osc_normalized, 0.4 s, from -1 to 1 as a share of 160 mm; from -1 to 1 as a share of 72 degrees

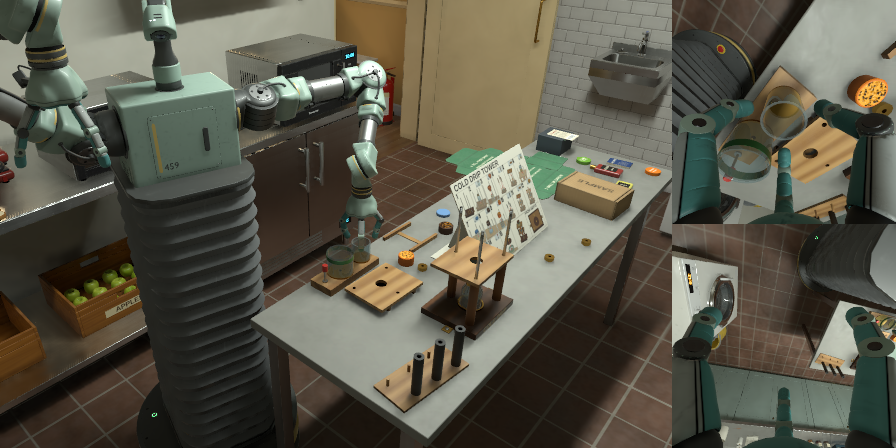R 364 -266 607, 0 0 -100, 0 100 0, 142, tips 0 -82 147, 71 41 147, -71 41 147. L 182 459 96, 1 0 -100, 5 100 0, 77, tips 0 46 146, 40 -24 146, -41 -23 146. Base. Camera 1403 -328 1001, -75 43 -51, 50 87 -1

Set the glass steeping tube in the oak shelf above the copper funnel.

[0.000, 0.000, 0.000, 0.000, 0.000, 0.000, -1.00, 0.000, 0.000, 0.000, 0.000, 0.000, 0.000, 0.000, 0.000, 0.000, 0.001, 0.003, -0.073, 0.000, 0.000, 0.000, 0.11, 0.000, -0.037, 0.000, -0.034, 0.022, 0.000, 0.039, 0.022, 0.000, 0.000, 0.000, 0.000]
